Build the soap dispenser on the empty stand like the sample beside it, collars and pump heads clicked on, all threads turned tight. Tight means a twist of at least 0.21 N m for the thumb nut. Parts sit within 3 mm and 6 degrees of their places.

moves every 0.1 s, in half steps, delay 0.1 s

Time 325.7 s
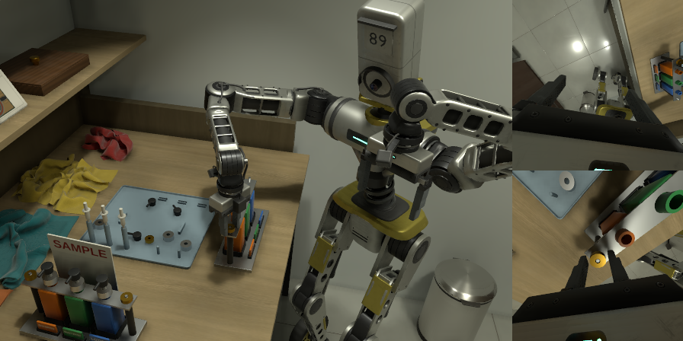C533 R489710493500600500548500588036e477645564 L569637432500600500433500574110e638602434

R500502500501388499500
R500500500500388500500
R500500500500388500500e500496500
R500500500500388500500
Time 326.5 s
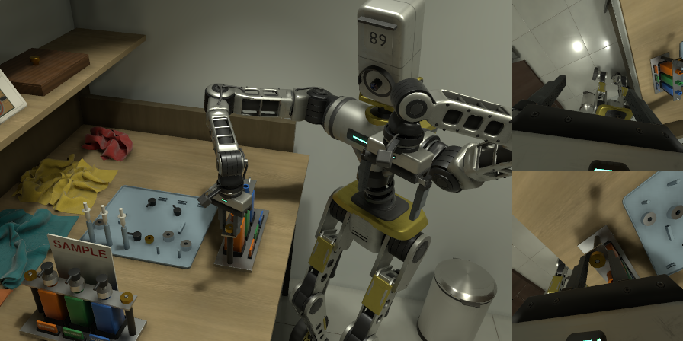C533 R489710493500600500404500526036e477647563 L569637432500600500433500574110e638601434

R500500500499388499500e500498503
R500500500499388499500
R500500500500388500500
R500500500500388500500
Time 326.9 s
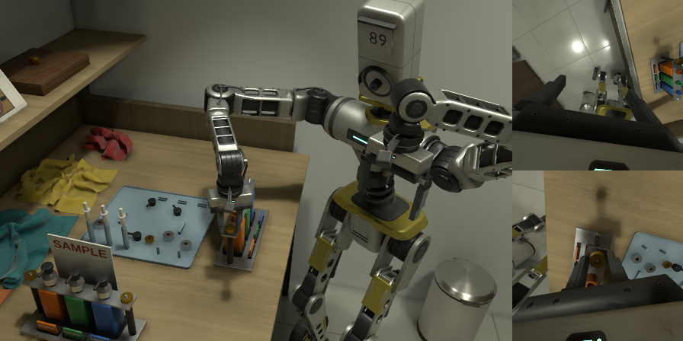C533 R489710493500600500411500454036e477647564 L569637432500600500433500574110e638601434

R500500500500388500500
R500500500500388500500e500498500
R500500500500388500500
R500500500500388500500
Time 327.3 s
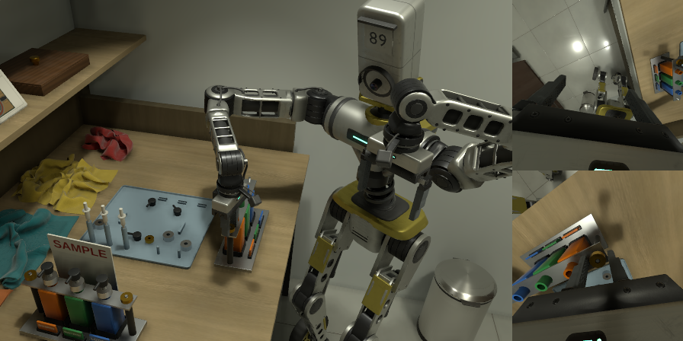C533 R489710493500600500476500403036e477647564 L569637432500600500433500574110e638601434

R500500500500388500500
R500500500500388500500
R500500500500388500500e500498503
R500500500500388500500
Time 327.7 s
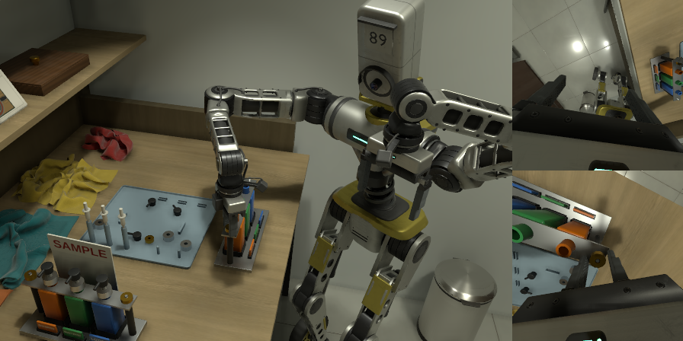C533 R489711493500600500557500418036e477648564 L569637432500600500433500574110e638602434

R500500500501388499500
R500500500500396500500
R500500500500434500500
hold
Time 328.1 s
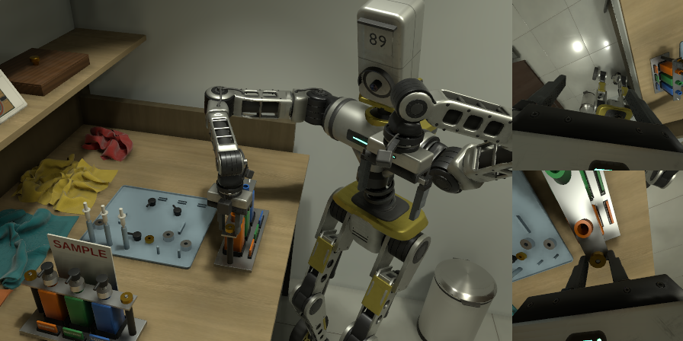C533 R489710493500600500598500481036e477649564 L569637432500600500433500574110e638602434

hold
R500500500500500500500
hold
R500500500500508500481
R500500500500544500500e500494500
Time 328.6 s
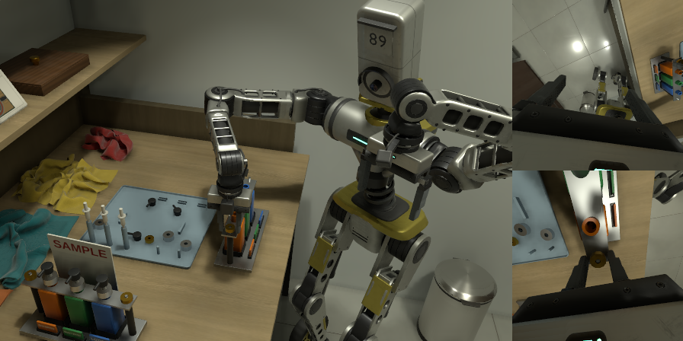C533 R489710493500600500599500483034e477649564 L569637432500600500433500574110e638602434

R500500500500582500500
R500500500500600500500
R500500500500604500500
R500500500500604500500e501494496
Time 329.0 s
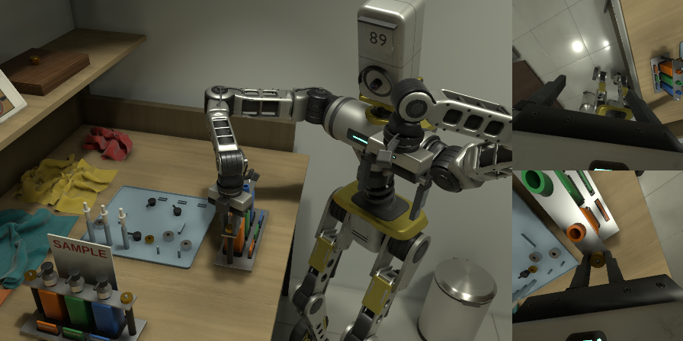C533 R489710493500600500565500424027e477648564 L569637432500600500433500574110e638601434

R500500500501604501500
R500500500501604501500
R500500500500604500500
R500500500500604500500
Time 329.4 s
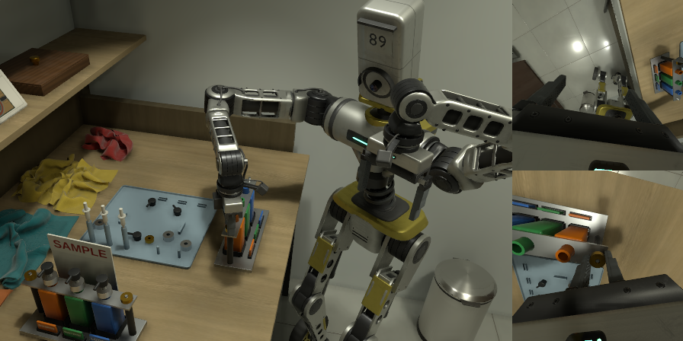C533 R489711493500600500493500400027e477648564 L569637432500600500433500574110e638602434

R500500500501604501500
R500500500500604500500e500492500
R500500500500604500500
R500500500501606499500
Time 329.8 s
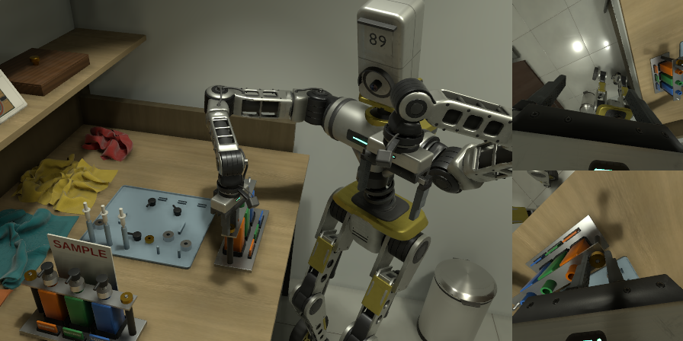C533 R489711493500600500431500428027e477647564 L569636432500600500433500574110e638601434

R500500500500606500500
R500500500500604500500
R500500500501604499500e500496500
R500500500500604500500
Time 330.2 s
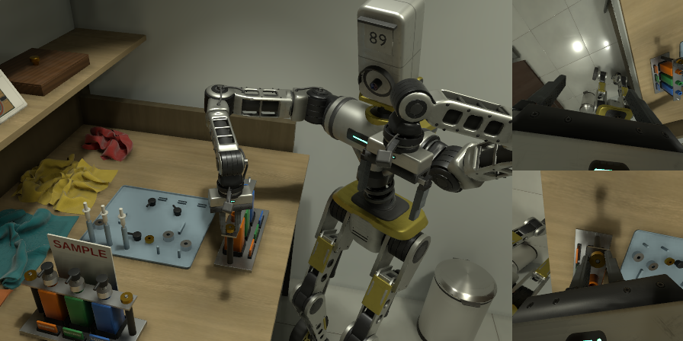C533 R489711493500600500400500498027e477647564 L569637432500600500433500574110e638601434

R500500500500604500500
R500500500501604499500
R500500500500604500500e501492496
R500500500500604500500
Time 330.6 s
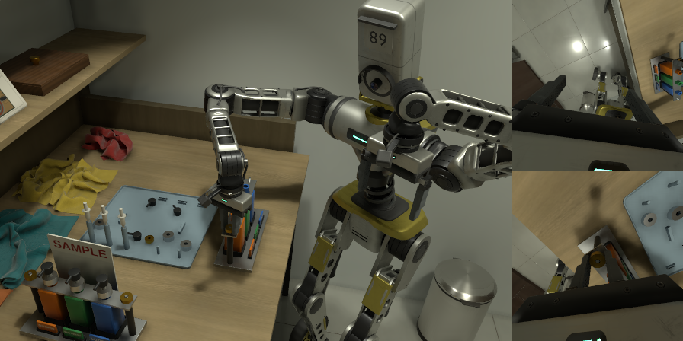C533 R489711493500600500428500570027e477646564 L569637432500600500433500574110e638601434

R500500500500604500500
R500500500500604500500
R500500500500604500500
R500500500500604500500
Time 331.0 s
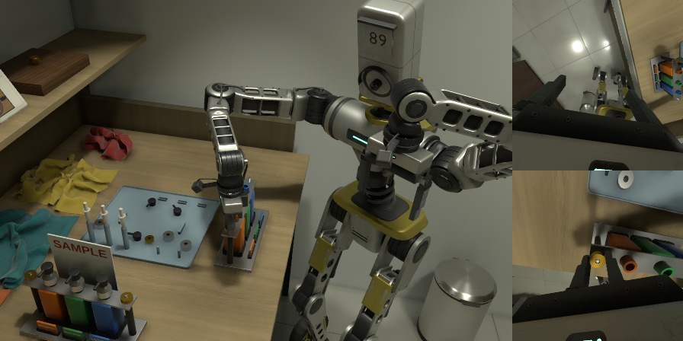C533 R489711493500600500499500600027e477646564 L569637432500600500433500574110e638601434

R500500500500604500500e501492496
R500498500500604500500
R500498500500598500500
R500498500500560500500
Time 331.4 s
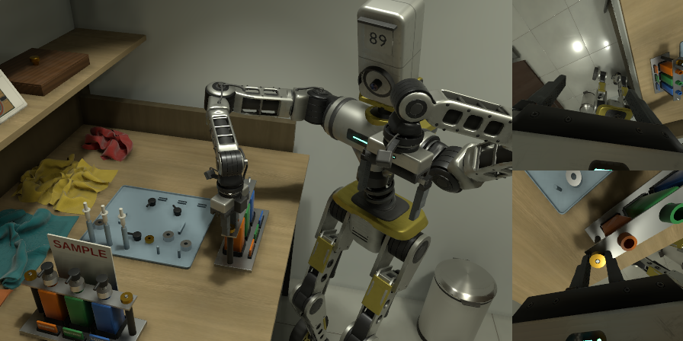C533 R489711493500600500570500572027e477645564 L569637432500600500433500574110e638601434

R500498500500522500500
hold
hold
R500498500500452500510
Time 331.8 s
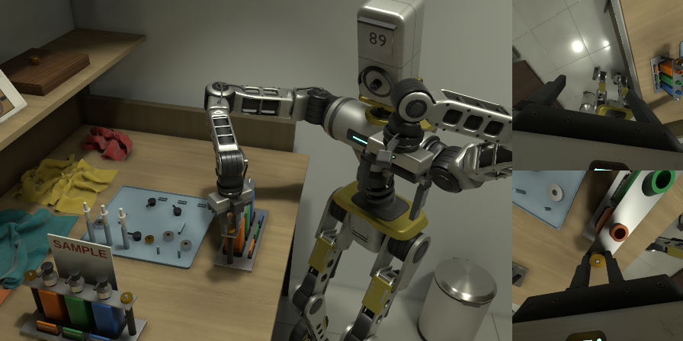C533 R489711493500600500582500558027e477645564 L569637432500600500433500574110e638601434

R500498500500404500509
R500500500500390500500
R500502500500388500500e500498500
R500502500500388500500
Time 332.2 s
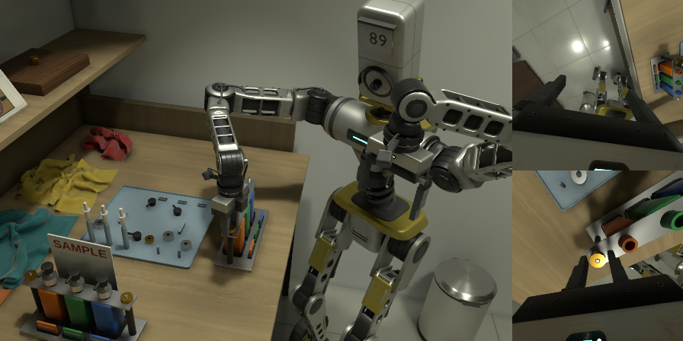C533 R489711493500600500518500598036e477645564 L569637432500600500433500574110e638601434

R500500500500388500500
R500500500500388500500
R500500500500388500500
R500500500500388500500
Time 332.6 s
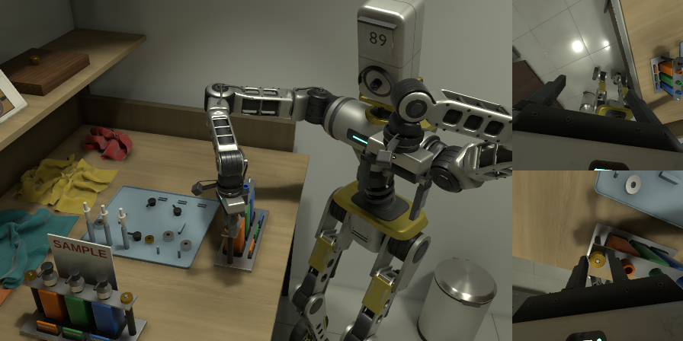C533 R489711493500600500447500585036e477646564 L569637432500600500433500574110e638601434

R500500500500388500500e500500500
R500500500500388500500
R500500500500388500500
R500500500500388500500
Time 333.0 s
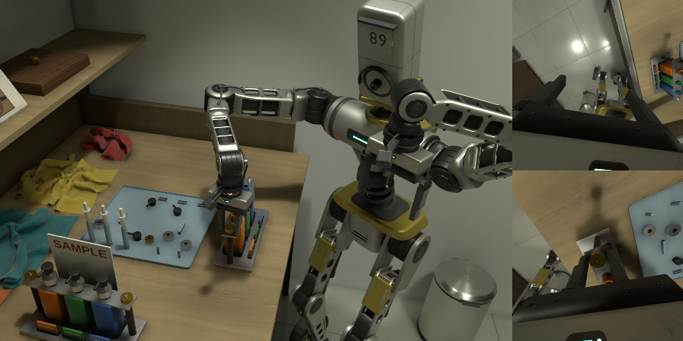C533 R489711493500600500401500516036e477647563 L569637432500600500433500574110e638601434

R500500500500388500500e500500500
R500500500500388500500
R500500500499388499500
R501500501500388497500
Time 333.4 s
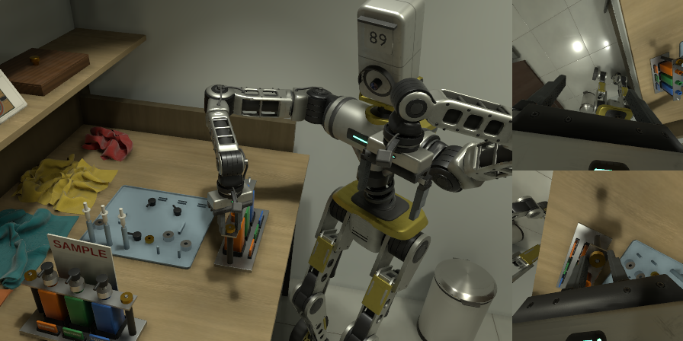C533 R489711493500600500430500429036e477647564 L569637432500600500433500574110e639601434

R500500500500388500500e500496503
R500500500500388500500
R500500500500388500500
R500500500500388500500
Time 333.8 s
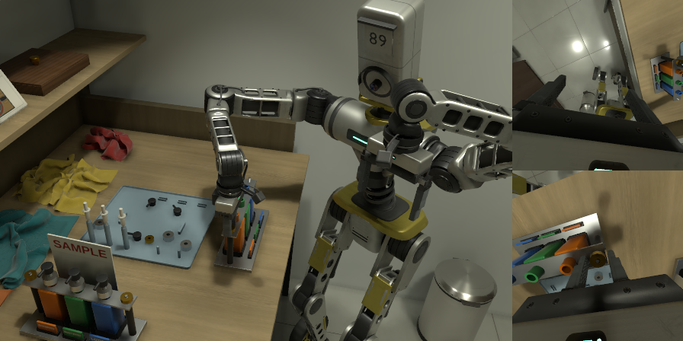C533 R489711493500600500507500400036e477648564 L569637432500600500433500574110e638602434

R500500500500388500500
R500500500500388500500e500496500
R500500500500388500500
R500500500500386500500
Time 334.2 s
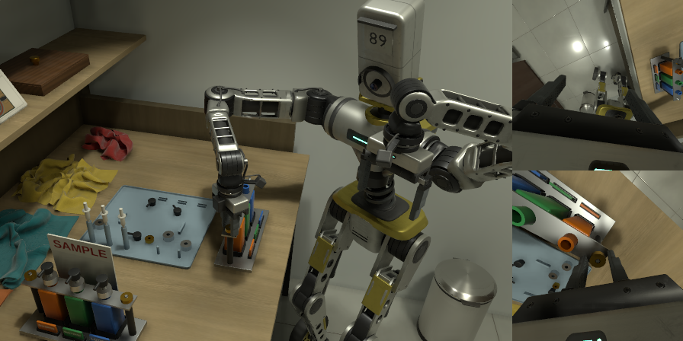C533 R489711493500600500573500431036e477647564 L569636432500600500433500574110e638601434

R500500500500394500500
R500500500500436500500
R500500500500478500500
hold
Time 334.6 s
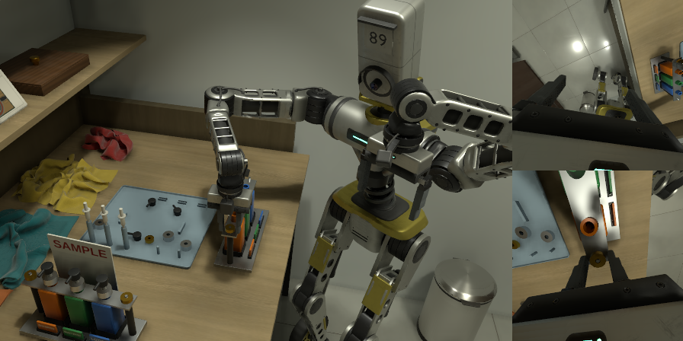C533 R489711493500600500599500485036e477648564 L569637432500600500433500574110e638601434

R500500500
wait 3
R500502500
hold
hold
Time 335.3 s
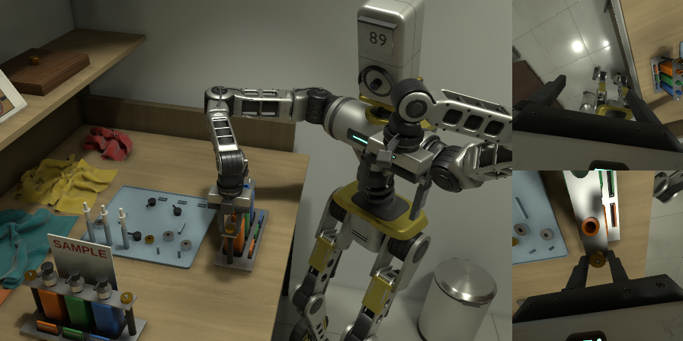C533 R489711493500600500599500486036e477648564 L569637432500600500433500574110e638601434

hold
R500500500500544500481
R500500500500588500500
R500500500500602500500e500496500
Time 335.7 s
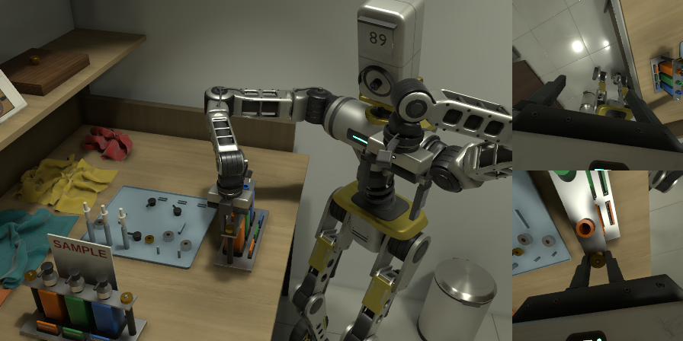C533 R489711493500600500589500455027e477649564 L569637432500600500433500574110e638601434

R500500500500602500500
R500500500500604500500
R500500500500604500500e501494496
R500500500500604500500
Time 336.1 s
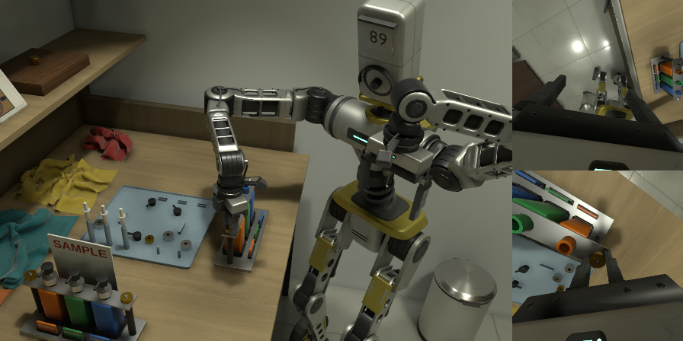C533 R489711493500600500522500403027e477648564 L569637432500600500433500574110e638601434

R500500500500604500500
R500500500500604500500
R499500501500604500500
R499500501500604500500
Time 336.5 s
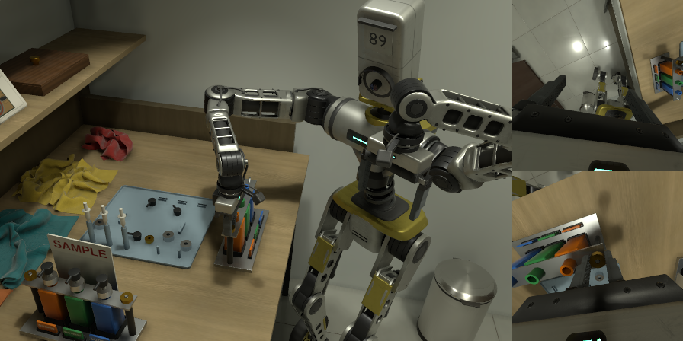C533 R489711493500600500455500411027e477648564 L569637432500600500433500574110e638602434

R499500501500606500500e500496500
R499500501500606500500
R500500500501604499500
R499500501501604499500
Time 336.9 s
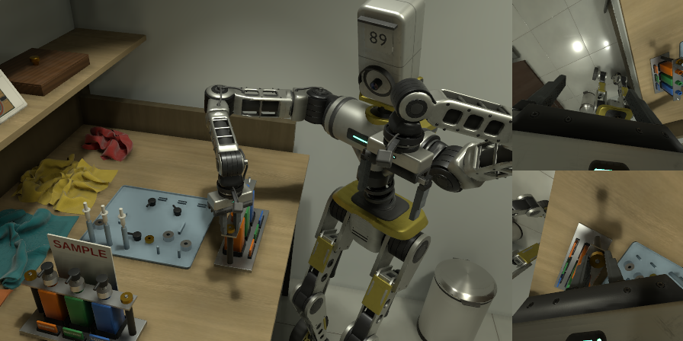C533 R489711493500600500405500469027e477647564 L569637432500600500433500574110e639601434

R499498501500604500500e501492496
R500498503500604500500
R501498501500604500500
R501498501501604499500
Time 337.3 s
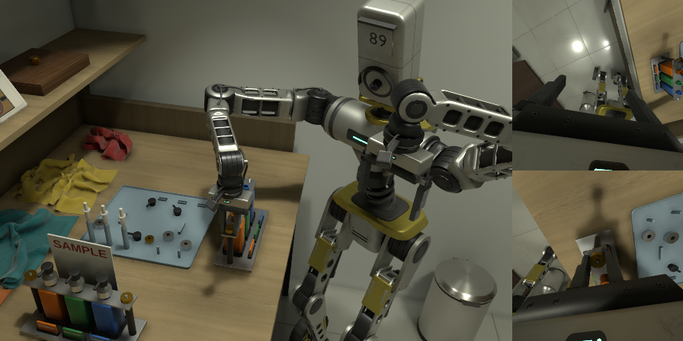C533 R489711493500600500416500554027e477647564 L569637431500600500433500574110e638601434

R501498501501604499500
R501498501501604499500e501492496
R501498501500604500500
R501498501500604500500
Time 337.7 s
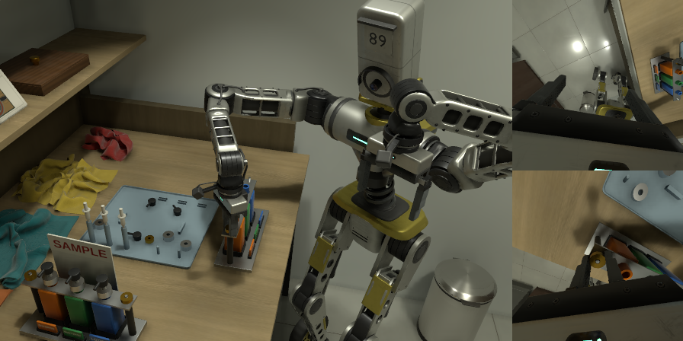C533 R489711493500600500479500598027e477646564 L569637431500600500433500574110e638602434

R501498501500604500500
R501498501500604500500
R501498501501604499500
R500498500501604499500e500492500
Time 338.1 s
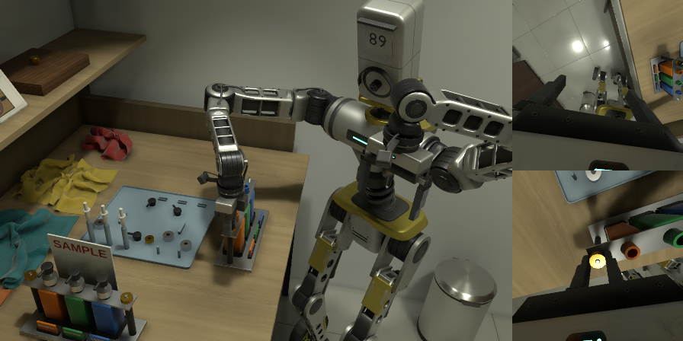C533 R489711493500600500546500589027e477646564 L569637431500600500433500574110e638602434

R500498500500598500500
R500498500501560501500
R500498500500520500500
R500498500500504500500
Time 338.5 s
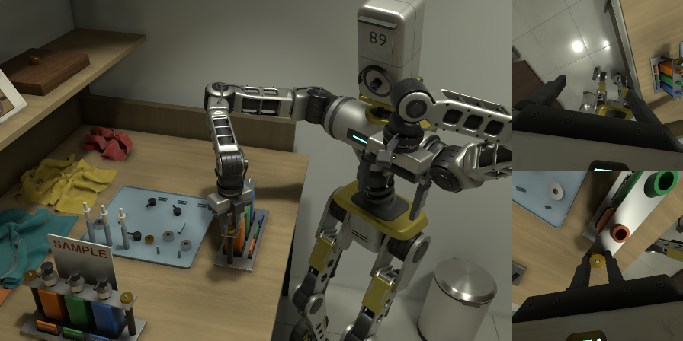C533 R489711493500600500581500559027e477645564 L569637432500600500433500574110e638601434

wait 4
R500496500
hold
hold
R500496500500452500510
R500496500500406500500
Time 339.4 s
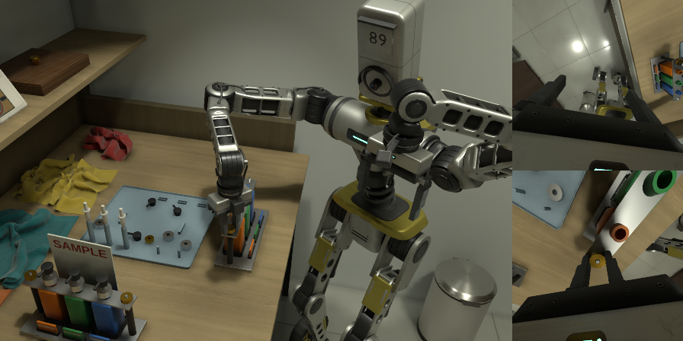C533 R489710493500600500565500576037e477645564 L569637432500600500433500574110e638601434

R501500501501390499500
R500502500500388500500
R500500500500386500500e500500500
R500500500500388500500
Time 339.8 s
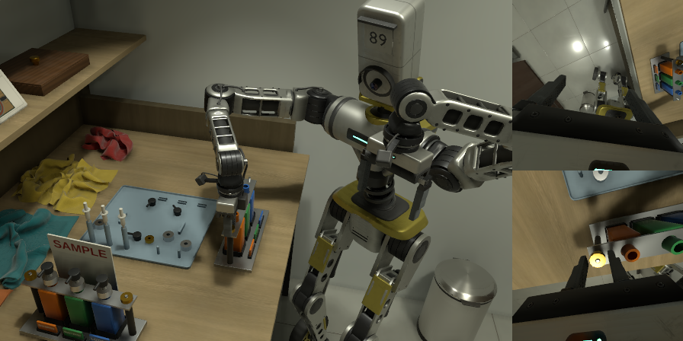C533 R489711493500600500496500600037e477646564 L569637432500600500433500574110e638601434

R500500500500388500500
R500502500500388500500
R500500500500388500500e500500500
R500500500500388500500
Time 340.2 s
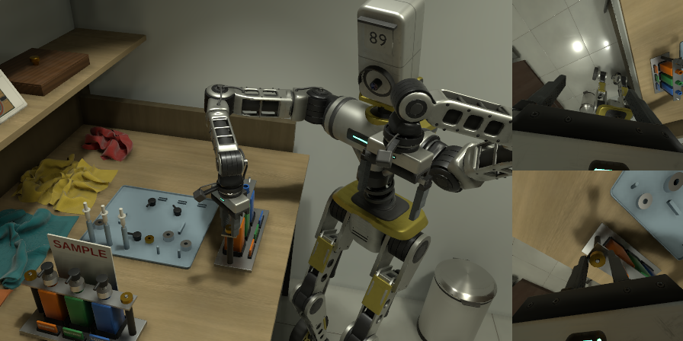C533 R489711493500600500416500555037e477647563 L569637432500600500433500574110e638601434

R500500500500388500500
R500500500500388500500
R500500500499388499500e500496503
R500500500499388499500
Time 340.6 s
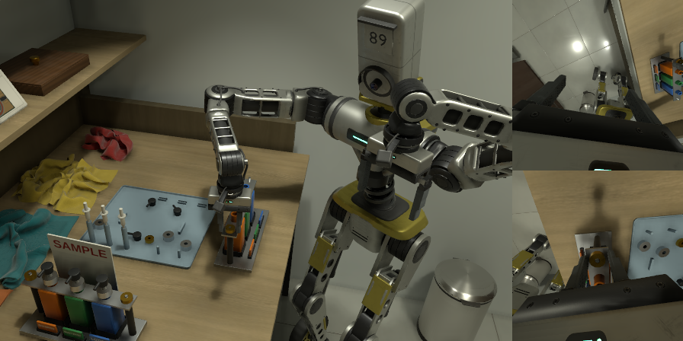C533 R489711493500600500401500484037e477647564 L569637432500600500433500574110e638601434

R500498500500388500500
R500500500500388500500
R500500500500388500500
R500500500500388500500
